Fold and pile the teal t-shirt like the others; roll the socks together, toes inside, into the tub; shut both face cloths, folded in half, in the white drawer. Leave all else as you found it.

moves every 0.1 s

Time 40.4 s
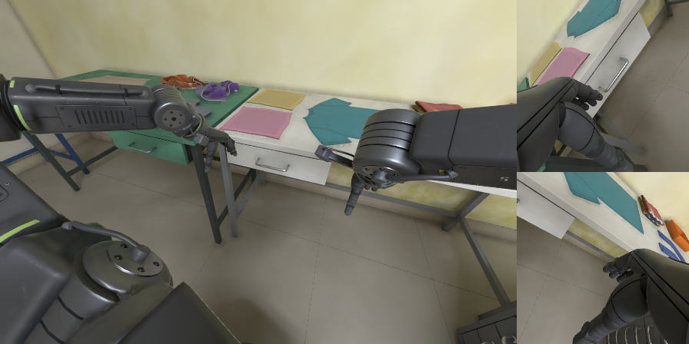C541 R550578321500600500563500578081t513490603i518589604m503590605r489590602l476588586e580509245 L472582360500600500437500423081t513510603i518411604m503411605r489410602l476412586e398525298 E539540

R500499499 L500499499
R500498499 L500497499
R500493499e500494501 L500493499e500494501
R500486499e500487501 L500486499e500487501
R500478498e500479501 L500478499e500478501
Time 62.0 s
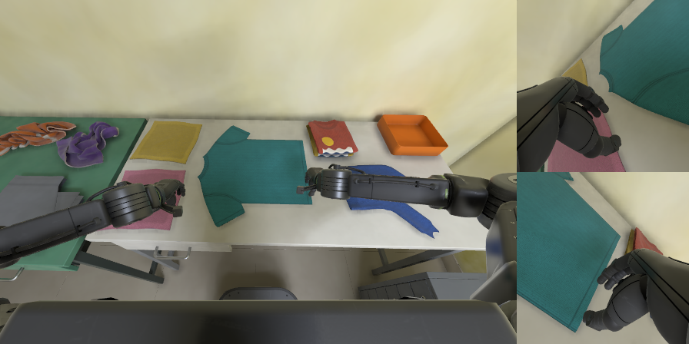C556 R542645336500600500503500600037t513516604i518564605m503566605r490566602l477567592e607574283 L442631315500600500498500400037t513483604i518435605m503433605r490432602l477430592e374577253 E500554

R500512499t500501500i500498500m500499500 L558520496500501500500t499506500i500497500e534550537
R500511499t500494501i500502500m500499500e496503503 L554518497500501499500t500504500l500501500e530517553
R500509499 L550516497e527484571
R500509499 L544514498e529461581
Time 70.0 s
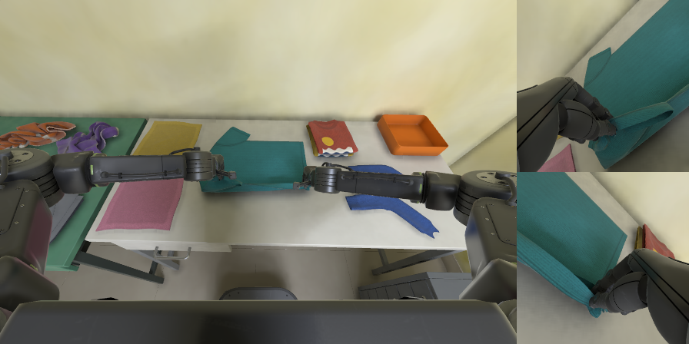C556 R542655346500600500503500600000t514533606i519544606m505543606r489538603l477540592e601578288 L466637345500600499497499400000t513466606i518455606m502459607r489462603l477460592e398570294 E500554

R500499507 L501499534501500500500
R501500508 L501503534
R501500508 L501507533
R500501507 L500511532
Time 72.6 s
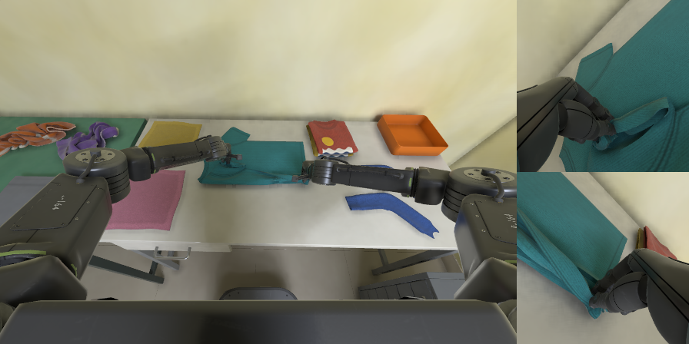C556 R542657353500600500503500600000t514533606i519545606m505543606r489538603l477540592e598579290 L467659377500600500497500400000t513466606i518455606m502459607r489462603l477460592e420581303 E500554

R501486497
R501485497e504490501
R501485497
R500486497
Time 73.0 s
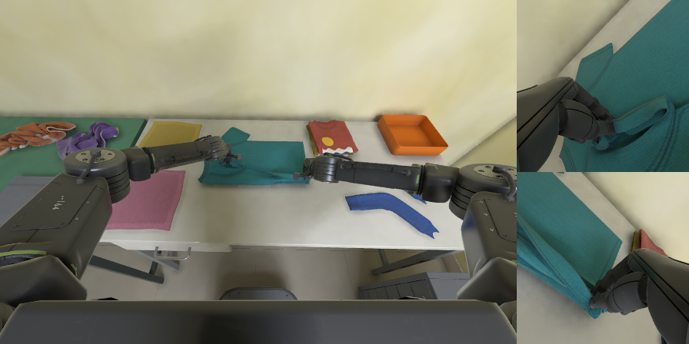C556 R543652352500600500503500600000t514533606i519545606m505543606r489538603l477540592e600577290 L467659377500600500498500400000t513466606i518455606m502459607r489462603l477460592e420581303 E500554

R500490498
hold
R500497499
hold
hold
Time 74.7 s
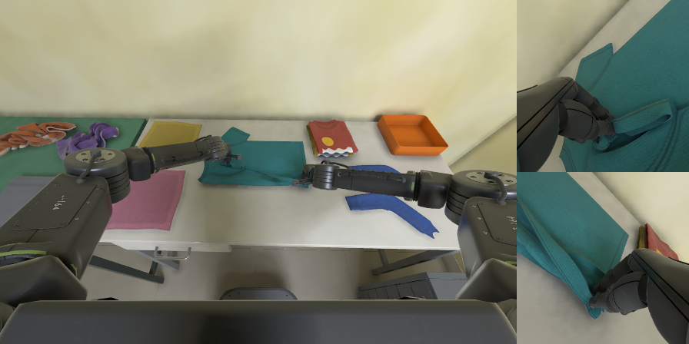C556 R543658350500600499503501600000t514533606i519545606m505543606r489538603l477540592e599580289 L467659377500600500498500400000t513466606i518455606m502459607r489462603l477460592e420581303 E500554

R500499501
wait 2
R500500501t505539476i497477488m499491494r500502500l499502500 L500499500t505462477i498522489m502510493r500498500l499498500
R500500502t501519491i499496498m499502498r499512501l497509501 L500499502t502482491i499504498m501497497r499491501l497489501
R500500504t499493498i499512499m499514499r499518501l498518501 L500499504t500508499i500488500m500487499r498477502l498480501
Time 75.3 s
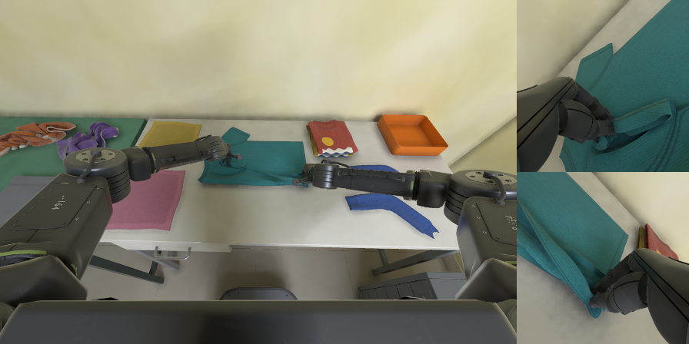C556 R543658351500600500503500600000t513533605i518546606m505545605r489541603l476542592e599580289 L467659377500600500498500400000t513466605i518455606m502458606r489460603l476458592e420581303 E500554

R500499504t499482499i499517499m498517500r500523501l501522500 L500499504t500519499i500483500m500480500r500480500l500479500
R500499504t499477499i499518498m498518500r501515499l502517499 L500499504t499523500i500481499m501481500l502486499
R500499504t500483500i500512499m499510500r501509498l502508499 L500499504t499517500i500488499r502493498
R500499504t500494500i500504500m500504500l501504499 L500499504t500506500i500496499m501495500r501495499l501495499
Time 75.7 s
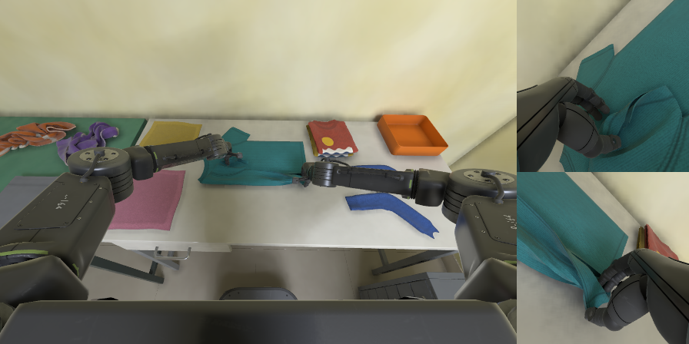C556 R543658352500600500503500600032t513518604i517562605m503562605r489562603l476563592e598580290 L467659379500600500497500400032t513482605i518437606m503439606r489441603l476438592e422581304 E500554

R500499504 L500499504
R499499504m500499500 L500499504t500499500i500501500m500501500
R499499504t500501500i500499500 L500499504i500501500
R499499504e496498505 L500499504
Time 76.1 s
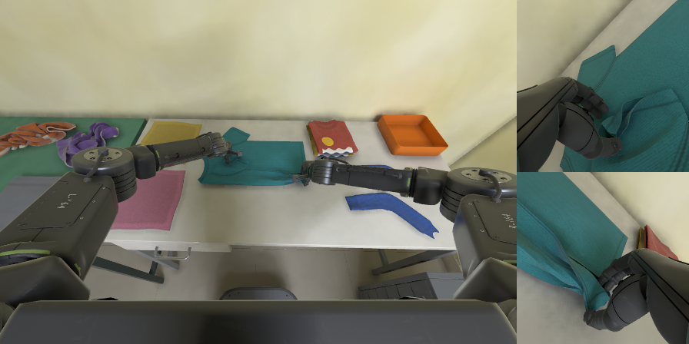C556 R543658354500600500503500600036t513515604i517564605m503564605r490564602l477566591e597580290 L467659381500600500498500400036t513485604i518436605m504436605r490436602l476434592e423581304 E500554

R500499504e496497505 L500499503
hold
hold
hold
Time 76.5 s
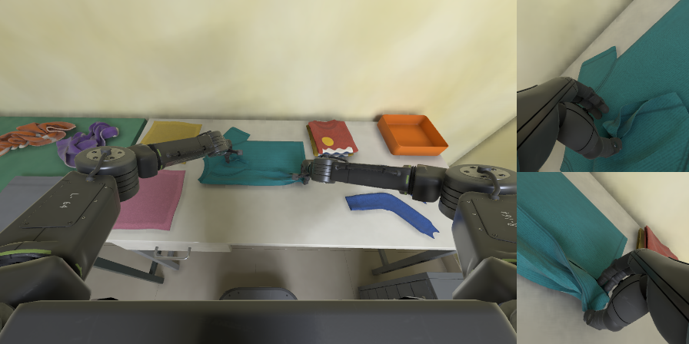C556 R543658355500600500503500600036t513515604i517563605m503563605r490564602l477566591e597579291 L467659382500600500497500400036t513485604i518437605m504437605r490436602l476434592e424581305 E500554

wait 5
R498498498
R497496498
R496495497
R496494497
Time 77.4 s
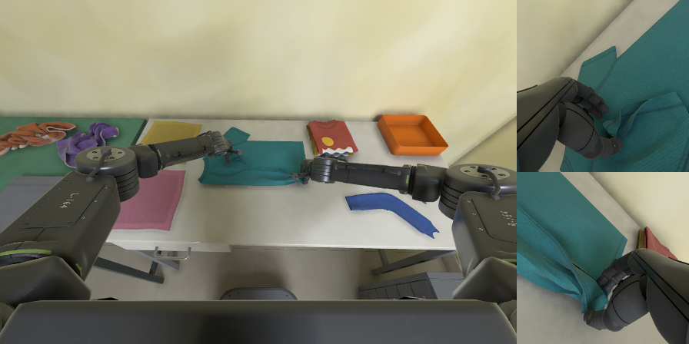C556 R542657355500600500503500600036t513515604i517563605m503563605r490564602l477566591e597579291 L467659382500600500497500400036t513485604i518437605m504437605r490436602l476434592e424581305 E500554

R495496498
R493497499
R492499499
R492500499
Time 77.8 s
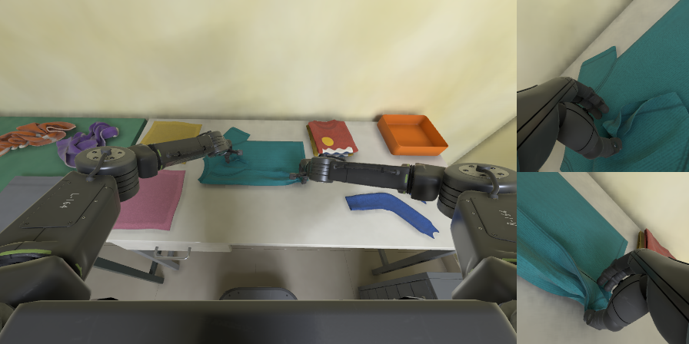C556 R540656355500600500503500600036t513515604i517563605m503563605r490564602l477566591e596579292 L467659382500600500498500400036t513485604i518437605m504437605r490436602l476434592e424581305 E500554

R494500499
hold
hold
hold
R497500499
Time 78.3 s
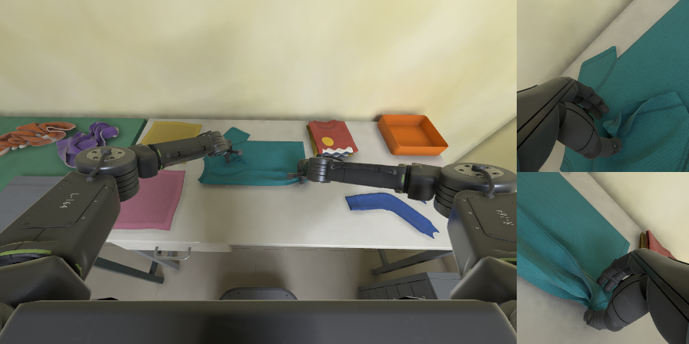C556 R539657355500600500503500600036t513515604i517563605m503563605r490564602l477566591e595579292 L467659382500600500497500400036t513485604i518437605m504437605r490436602l476434592e424581305 E500554

R495501499
R493501499
R493501499
hold
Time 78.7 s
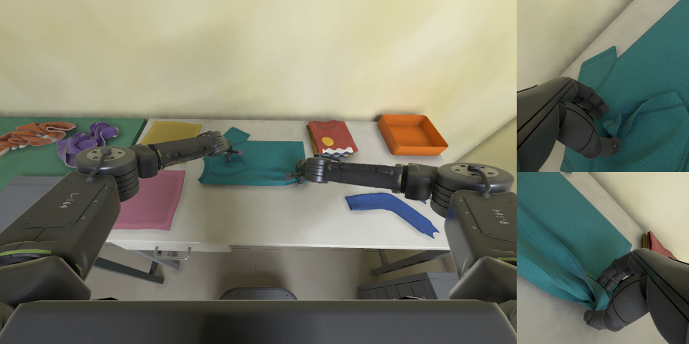C556 R537657355500600500503500600036t513515604i517563605m503563605r490564602l477566591e594580293 L467659382500600500498500400036t513485604i518437605m504437605r490436602l476434592e424581305 E500554

hold
R499500499
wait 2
R500499498t500502500i500498500m500498500r500498500l500496500
R500499497t500505500i500495500m500496500r500496500l500494500
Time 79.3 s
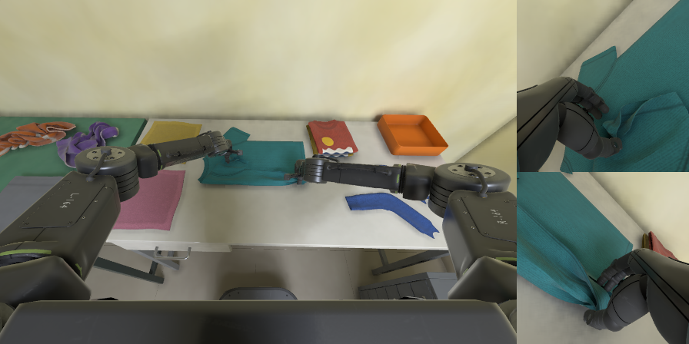C556 R536657355500600500503500600035t513515604i517563605m503563605r490563602l477565591e593580293 L467659382500600500497500400036t513485604i518437605m504437605r490436602l476434592e424581305 E500554

Rm500496500l500494500
R500500497t500504500i500495500m500496500r500496500l500494500
R500500497t500504500i500495500m500496500r500496500l500495500
R500500496i500495500m500496500r500496500l500495500
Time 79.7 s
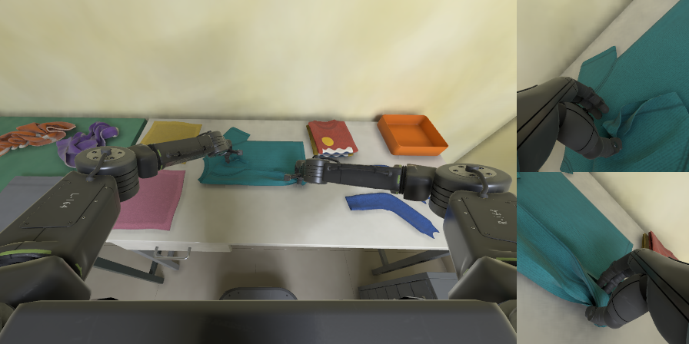C556 R537658354500600500503500600025t513520604i517557605m503558605r490558602l477557591e594580293 L467659382500600500497500400036t513485604i518437605m504437605r490436602l476434592e424581305 E500554

Rt500504500i500495500m500496500r500496500l500495500
R499500496t500504500i500495500m500496500r500496500l500496500
Rt500504500i500495500m500496500r500496500l500496500
R499500496t500504500i500495500m500496500r500496500l500496500
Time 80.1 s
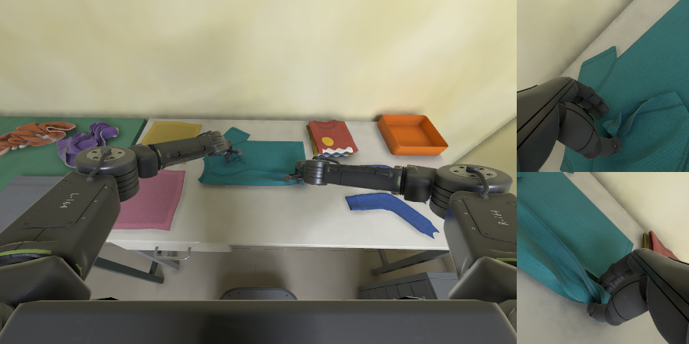C556 R536658353500600500503500600015t513524604i517551605m503553605r490554602l477552591e594581293 L467659382500600500497500400036t513485604i518437605m504437605r490436602l476434592e424581305 E500554

R500499497t500504500i500495500m500496500r500496500l500496500
Rt500504500i500495500m500496500r500496500l500496500
Rt500504500i500494500m500496500r500496500l500496500
Rt500505500i500494499m500495500r500496500l500496500
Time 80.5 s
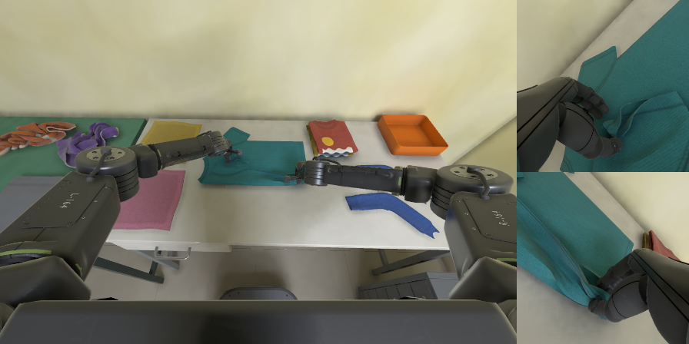C556 R537658353500600500503500600006t513529604i517546606m503549605r490549602l477547591e594581292 L467659382500600500497500400036t513485604i518437605m504437605r490436602l476434592e424581305 E500554

Rt500505500i500494499m500495500r500496500l500495500
Rt500505500i500494498m500495500r500496500l500495500
Rt500507499m500495500r500496500l500495500
Rt500506499m500494499r500496500
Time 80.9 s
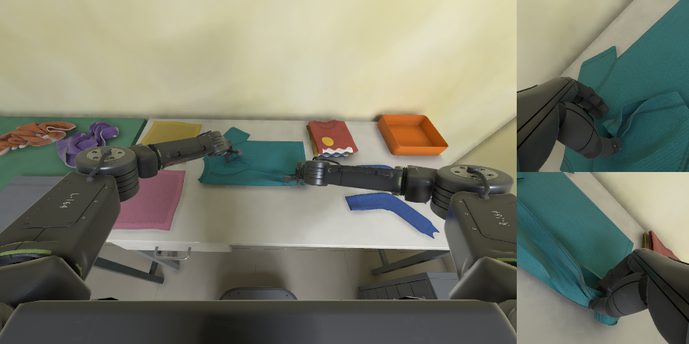C556 R537658353500600500503500600001t513529606i518543606m503544606r490544602l476542592e594581292 L467659382500600500497500400036t513485604i518437605m504437605r490436602l476434592e424581305 E500554

Rt500503499i500499500m500494500r500496500l501498500
Rt501519493i499491496m501495497r500495500
Rt504534484i498483492m501492495
Rt506544473i497476487m501489492
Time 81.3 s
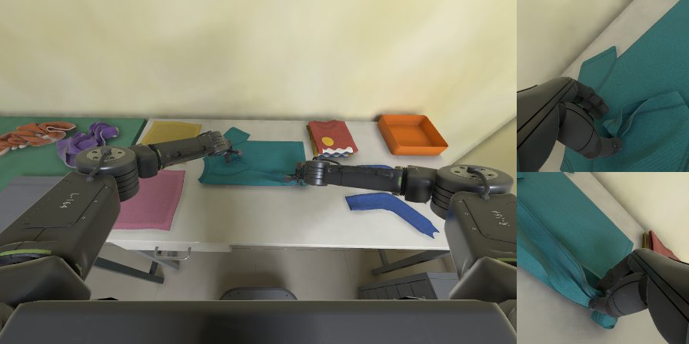C556 R537658353500600500503500600000t513531605i518543606m503543606r489539602l477540592e594581292 L467659382500600500497500400036t513485604i518437605m504437605r490436602l476434592e424581305 E500554

hold
hold
hold
R500495497
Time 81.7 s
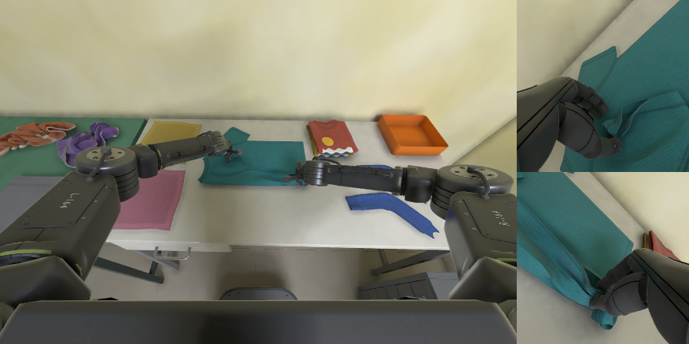C556 R537658353500600500503500600000t513532605i518544606m505543606r489539602l477540592e594581292 L467659382500600500498500400036t513485604i518437605m504437605r490436602l476434592e424581305 E500554

R500491495
R501487494
R501486493
R501485493
